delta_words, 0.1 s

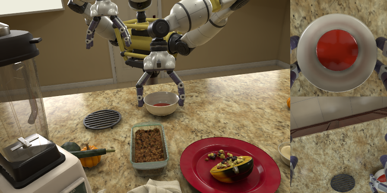R -233 275 1375, 0 100 0, 100 0 -8, 202, tips 29 -117 235, 29 116 235, -29 116 235, -29 -116 235. L 39 497 1013, -3 96 -27, -100 -1 8, 164, tips 29 94 235, 29 -96 235, -29 -91 235, -29 94 235. Camera 557, -3 42 91, 100 7 0

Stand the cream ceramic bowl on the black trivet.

R right 0 L right 0 close 3t500495500i500500500m500503500r500497500
